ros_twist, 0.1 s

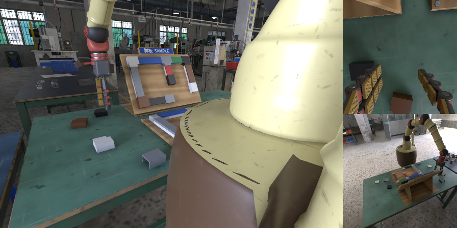R 683 -54 83, -1 0 -100, -95 30 1, 70. Base. Camera 9 291 307, 61 -71 -36, -75 -66 2

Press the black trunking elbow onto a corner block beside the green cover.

twist: {linear: {x: 0.225, y: -0.050, z: -0.042}, angular: {x: -0.02, y: 0.00, z: -0.03}}
gripper: {position: 0.070}
cmd_vel: {linear: {x: 0.000, y: 0.000}, angular: {z: 0.00}}
